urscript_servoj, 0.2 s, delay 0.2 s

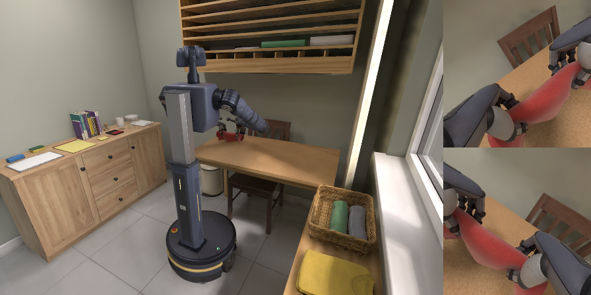R joints 46 25 -69 86 24 -54 61, 590 -33 123, 2 21 -98, 99 13 5, 18, tips 17 27 125, 21 60 126, 4 59 126, -13 54 122, -28 54 109. L joints 47 35 -69 88 36 -45 49, 595 104 124, 0 -21 -98, -98 21 -5, 18, tips 17 -25 125, 21 -59 126, 4 -57 126, -12 -51 122, -28 -52 109. Torso joints 764. Base. Camera -1073 -804 788, 81 45 -39, 48 -88 -3
servoj([0.8002, 0.4329, -1.2014, 1.5096, 0.4262, -0.9422, 1.0568]) # right
rq_move(207) # right
set_thumb([0.017, 0.027, 0.125]) # right
set_index([0.021, 0.060, 0.126]) # right
set_middle([0.004, 0.059, 0.126]) # right
set_ring([-0.013, 0.054, 0.122]) # right
set_little([-0.028, 0.054, 0.109]) # right
servoj([0.8212, 0.6106, -1.2082, 1.5284, 0.6283, -0.7910, 0.8622]) # left
rq_move(208) # left
set_thumb([0.017, -0.025, 0.125]) # left
set_index([0.021, -0.059, 0.126]) # left
set_middle([0.004, -0.057, 0.126]) # left
set_ring([-0.012, -0.051, 0.122]) # left
set_little([-0.028, -0.052, 0.109]) # left
set_torso([0.764])
set_base([0.000, 0.000, 0.0000])

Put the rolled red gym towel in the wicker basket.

servoj([0.8308, 0.4856, -1.1924, 1.6486, 0.4572, -1.0424, 1.0827]) # right
rq_move(247) # right
set_thumb([0.015, 0.032, 0.124]) # right
set_index([0.021, 0.056, 0.125]) # right
set_middle([0.004, 0.057, 0.125]) # right
set_ring([-0.012, 0.053, 0.121]) # right
servoj([0.8421, 0.6576, -1.1832, 1.6627, 0.6392, -0.8902, 0.8976]) # left
rq_move(248) # left
set_thumb([0.015, -0.032, 0.124]) # left
set_index([0.021, -0.054, 0.125]) # left
set_middle([0.004, -0.055, 0.126]) # left
set_ring([-0.012, -0.050, 0.121]) # left
set_base([0.000, 0.000, 0.0005])
